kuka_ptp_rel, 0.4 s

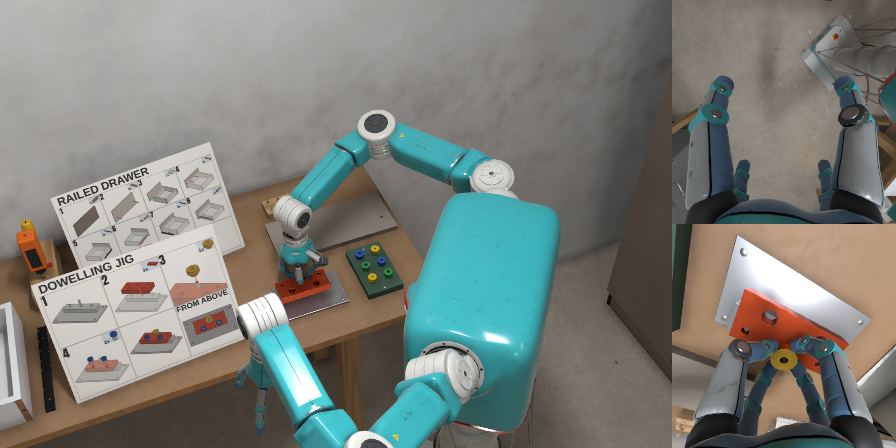R joints 87 41 -87 92 92 -76 45, 479 -133 67, 0 -1 -100, 92 38 0, 22, tips 0 -18 123, 18 0 123, 0 18 123, -18 0 123. L joints 148 100 -118 120 -56 99 -46, 310 371 347, 0 0 -100, 0 -100 0, 126, tips 0 73 123, 73 0 123, 0 -73 123, -73 0 123. Torso joints 431. Base. Camera -104 1069 1560, 26 -66 -70, -94 -32 -5

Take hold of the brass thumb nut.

R: PTP_REL {A1 -0.10, A2 -0.15, A3 -0.35, A4 -0.38, A5 -0.04, A6 0.37, A7 51.02}
R: GRIP(7.1)
R: SET_index({index_x 0.9, index_y 0.0, index_z 0.9})
R: SET_middle({middle_x 0.0, middle_y 1.1, middle_z 1.0})
R: SET_ring({ring_x -1.0, ring_y 0.0, ring_z 0.0})
L: PTP_REL {A1 -0.23, A2 0.05, A3 -0.15, A4 0.26, A5 -0.20, A6 -0.34, A7 0.03}
SET_torso({t1 2.2})
